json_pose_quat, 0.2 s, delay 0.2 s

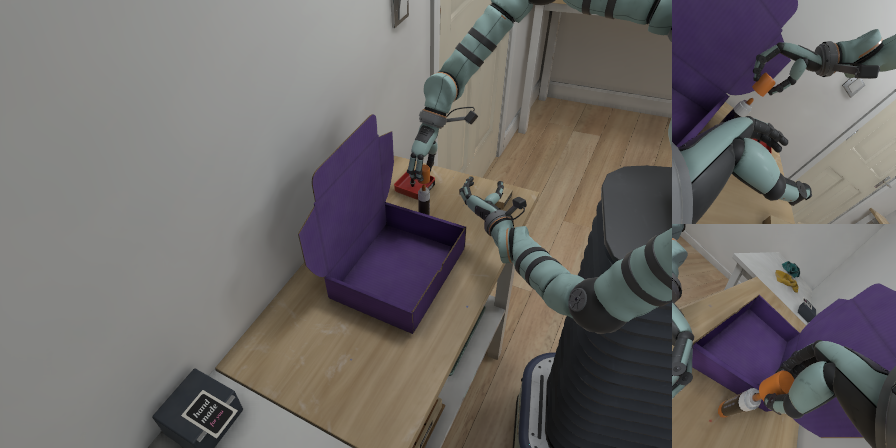R 540 -149 938, 0 0 -100, 42 91 0, 23, tips 13 21 104, 18 57 105, 3 56 105. L 397 -180 900, -8 -100 4, -99 9 6, 55, tips 13 -5 105, 18 -73 105, 3 -73 105. Base. Camera 345 846 1723, 30 -67 -67, -95 -30 -12
{"right": {"position": [0.540, -0.149, 0.938], "rotation": [0.002, 0.216, 0.976, -0.002], "gripper": 0.023, "thumb": [0.013, 0.021, 0.104], "index": [0.018, 0.057, 0.105], "middle": [0.003, 0.056, 0.105]}, "left": {"position": [0.397, -0.180, 0.900], "rotation": [0.545, 0.485, -0.496, 0.471], "gripper": 0.055, "thumb": [0.013, -0.005, 0.105], "index": [0.018, -0.073, 0.105], "middle": [0.003, -0.073, 0.105]}, "base": [0.000, 0.000, 0.000]}

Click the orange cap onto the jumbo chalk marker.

{"right": {"position": [0.539, -0.150, 0.926], "rotation": [0.023, 0.216, 0.976, -0.033], "gripper": 0.008, "thumb": [0.015, 0.039, 0.099], "index": [0.017, 0.046, 0.102], "middle": [0.003, 0.050, 0.103]}, "left": {"position": [0.398, -0.179, 0.900], "thumb": [0.012, -0.005, 0.104], "middle": [0.003, -0.072, 0.105]}}
